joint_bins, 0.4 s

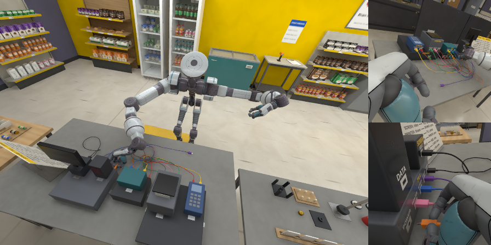R joints 111 40 -82 77 29 -93 147, 979 -394 23, 58 -10 -81, -14 -99 3, 0, tips 24 47 133, 27 76 135, 8 55 79. L joints 150 108 -87 107 140 -84 11, 442 520 346, -21 -74 -64, -97 26 1, 10, tips 24 -37 133, 26 -80 135, 9 -54 93. Torso joints 293. Base. Camera 1440 126 1013, -74 -9 -67, -20 98 9

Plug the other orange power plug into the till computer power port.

128 124 130 123 126 128 133 0 128 128 128 128 128 128 128 128 128 128 128 128 128 128 128 128 22 128 128 128 128 128 128 128 128 128 128 128 128 128
